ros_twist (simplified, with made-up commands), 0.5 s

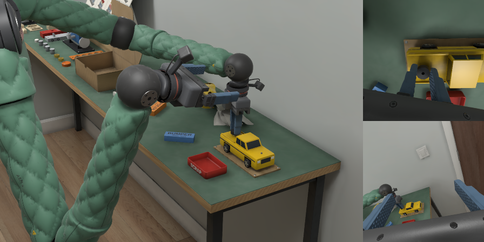R 537 -465 441, 92 33 -20, 29 -93 -21, 110. L 794 -10 78, -1 0 -100, -4 -100 0, 23. Base. Camera 72 -1605 935, 29 85 -43, 95 -32 0

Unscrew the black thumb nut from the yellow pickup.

right_twist: {linear: {x: 0.000, y: 0.000, z: 0.000}, angular: {x: 0.00, y: 0.00, z: 0.00}}
right_gripper: {position: 0.110}
left_twist: {linear: {x: 0.006, y: -0.001, z: 0.010}, angular: {x: -0.01, y: -0.03, z: -0.17}}
left_gripper: {position: 0.038}
cmd_vel: {linear: {x: 0.000, y: 0.000}, angular: {z: 0.000}}
